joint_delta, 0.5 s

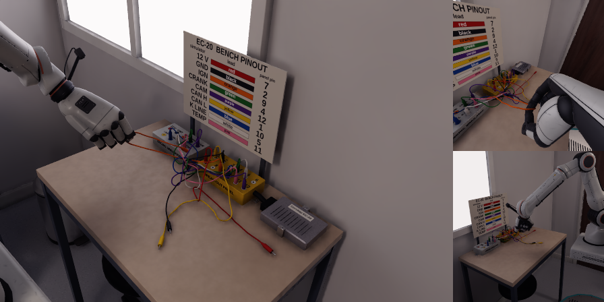R joints -42 18 112 152 -78 6, 568 210 185, 45 4 -89, 10 -99 0, 0, tips 23 60 154, 27 74 157, 10 64 89, -14 61 79, -31 59 72. Torso joints 582. Base. Camera 57 -570 778, 65 51 -57, 65 -76 6

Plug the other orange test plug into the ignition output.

R489490518504497512500t506526484i506475482m500500500r500501500l501500500 B500500500
